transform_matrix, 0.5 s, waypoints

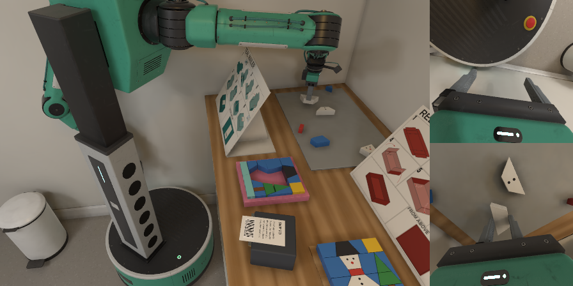R 587 -518 925, -1 0 -100, -98 -21 1, 33. L 85 241 467, -1 0 -100, -64 76 0, 110. Base. Camera -564 -813 1593, 63 45 -63, 55 -83 -5
right matrix: 0.208 -0.978 -0.011 0.587 -0.978 -0.208 -0.001 -0.518 -0.001 0.011 -1.000 0.925; gripper: 0.033
left matrix: -0.765 -0.644 -0.009 0.085 -0.644 0.765 -0.003 0.241 0.009 0.004 -1.000 0.467; gripper: 0.110
base: 0.000 0.000 0.000

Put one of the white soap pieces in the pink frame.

right matrix: -0.208 -0.978 -0.005 0.411 -0.978 0.208 0.000 -0.577 0.001 0.005 -1.000 0.945; gripper: 0.027
left matrix: -0.765 -0.644 -0.009 0.085 -0.644 0.765 -0.003 0.241 0.009 0.003 -1.000 0.467
